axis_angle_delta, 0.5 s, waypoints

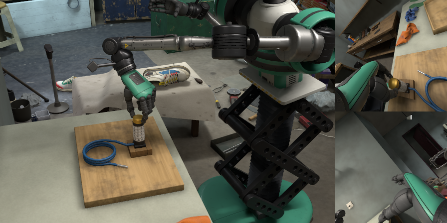R 267 -433 1093, 77 63 0, 59 -72 35, 96, tips 15 -12 123, 21 106 124, 4 106 125, -13 107 122, -28 104 102. L 583 102 948, 0 -1 -100, 41 -91 1, 18, tips 15 -23 124, 15 -67 125, 6 -44 74, -10 -40 66, -21 -39 59. Base. Camera 920 1068 1583, -35 -78 -52, -91 41 0

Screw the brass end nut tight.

right position: 0.0 0.0 0.0
left position: 0.1 0.1 0.0; rotation: 0.00 -0.01 -1.00 20.9; gripper: 0.0; thumb: 0.6 -4.4 -2.0; index: 0.8 4.1 -2.1; middle: 0.0 0.0 -0.6; ring: 0.0 0.0 -0.5; little: 0.1 -0.1 -0.5
base: 0.0 0.0 0.0
